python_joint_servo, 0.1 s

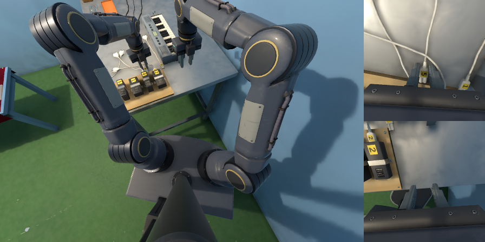R joints -40 48 -4 63 -13 81 6, 489 79 133, 0 0 -100, 56 -83 0, 34. L joints 8 36 -5 79 -19 62 40, 535 335 14, 0 0 -100, 68 -73 0, 19. Torso joints 384. Camera 28 12 571, 35 7 -93, 19 -98 0
right.servo_j([-0.706, 0.843, -0.070, 1.095, -0.224, 1.420, 0.112])
right.gripper.move(0.034)
left.servo_j([0.135, 0.626, -0.080, 1.379, -0.336, 1.089, 0.700])
left.gripper.move(0.019)
torso.move(0.384)

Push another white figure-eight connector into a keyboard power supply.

right.servo_j([-0.705, 0.860, -0.063, 1.068, -0.208, 1.431, 0.121])
right.gripper.move(0.026)
left.servo_j([0.132, 0.621, -0.080, 1.375, -0.335, 1.099, 0.700])
left.gripper.move(0.000)
